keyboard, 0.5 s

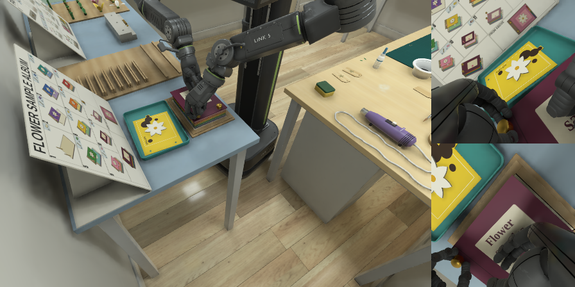R -55 482 629, 49 21 -85, -11 98 18, 18, tips 13 24 104, 20 55 105, 5 55 105, -8 34 56, -18 33 50. L -52 509 550, 2 100 2, 85 -3 53, 16, tips 14 -28 103, 20 -57 105, 5 -56 104, -9 -34 54, -18 -33 49. Base. Camera 1368, 1 77 64, 100 -1 0

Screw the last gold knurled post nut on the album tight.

R> a1 z4 L> a1 q38 z3 thumb -1 11 3 index 1 4 1 middle 0 -5 3 ring 0 0 3 little 0 0 2
